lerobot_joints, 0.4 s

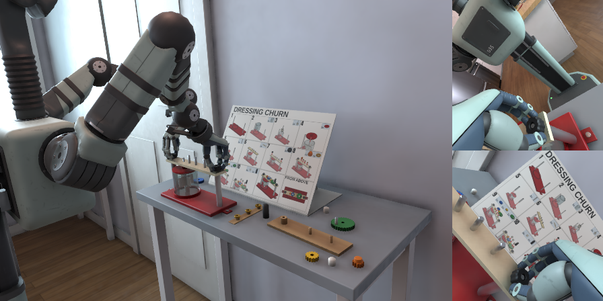R joints 149 25 39 128 45 8 1, 473 -150 138, 2 0 -100, 100 1 2, 18, tips 13 23 104, 20 55 106, 1 52 106, -8 35 47. L joints 126 2 28 70 -2 -90 -136, 476 69 137, -1 1 -100, 94 34 -1, 19, tips 14 -23 104, 21 -55 105, 5 -55 105, -8 -36 47. Torso joints 681. Base. Camera -184 -902 469, 66 70 -27, 72 -69 -7
{"right_j1.pos": 149.2, "right_j2.pos": 25.2, "right_j3.pos": 39.1, "right_j4.pos": 128.4, "right_j5.pos": 45.1, "right_j6.pos": 8.2, "right_j7.pos": 0.9, "right_grip.pos": 22, "right_thumb_x.pos": 12.8, "right_thumb_y.pos": 22.8, "right_thumb_z.pos": 103.9, "right_index_x.pos": 19.5, "right_index_y.pos": 54.7, "right_index_z.pos": 105.8, "right_middle_x.pos": 0.8, "right_middle_y.pos": 52.0, "right_middle_z.pos": 105.7, "right_ring_x.pos": -8.3, "right_ring_y.pos": 35.3, "right_ring_z.pos": 47.1, "left_j1.pos": 126.2, "left_j2.pos": 2.1, "left_j3.pos": 27.8, "left_j4.pos": 70.1, "left_j5.pos": -1.9, "left_j6.pos": -89.7, "left_j7.pos": -136.1, "left_grip.pos": 24, "left_thumb_x.pos": 13.6, "left_thumb_y.pos": -23.2, "left_thumb_z.pos": 104.1, "left_index_x.pos": 20.6, "left_index_y.pos": -55.4, "left_index_z.pos": 105.4, "left_middle_x.pos": 5.0, "left_middle_y.pos": -54.8, "left_middle_z.pos": 105.1, "left_ring_x.pos": -8.1, "left_ring_y.pos": -35.7, "left_ring_z.pos": 47.3, "t1.pos": 680.6, "forward.pos": 0.0, "left.pos": 0.0, "turn_left.pos": 0.0}

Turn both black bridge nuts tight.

{"right_j1.pos": 149.2, "right_j2.pos": 34.4, "right_j3.pos": 36.9, "right_j4.pos": 127.4, "right_j5.pos": 36.2, "right_j6.pos": 5.0, "right_j7.pos": -25.2, "right_grip.pos": 26, "right_thumb_x.pos": 11.7, "right_thumb_y.pos": 21.3, "right_thumb_z.pos": 104.0, "right_index_x.pos": 18.5, "right_index_y.pos": 56.7, "right_index_z.pos": 105.1, "right_middle_x.pos": -1.2, "right_middle_y.pos": 54.1, "right_middle_z.pos": 105.0, "right_ring_x.pos": -8.3, "right_ring_y.pos": 34.5, "right_ring_z.pos": 48.3, "left_j1.pos": 127.4, "left_j2.pos": 10.0, "left_j3.pos": 33.5, "left_j4.pos": 76.8, "left_j5.pos": 4.6, "left_j6.pos": -79.5, "left_j7.pos": -124.6, "left_grip.pos": 28, "left_thumb_x.pos": 13.5, "left_thumb_y.pos": -20.7, "left_thumb_z.pos": 104.2, "left_index_x.pos": 20.6, "left_index_y.pos": -57.1, "left_index_z.pos": 105.5, "left_middle_x.pos": 5.6, "left_middle_y.pos": -56.7, "left_middle_z.pos": 104.6, "left_ring_x.pos": -8.1, "left_ring_y.pos": -34.4, "left_ring_z.pos": 47.2, "t1.pos": 680.7, "forward.pos": 0.0, "left.pos": -0.1, "turn_left.pos": 0.0}
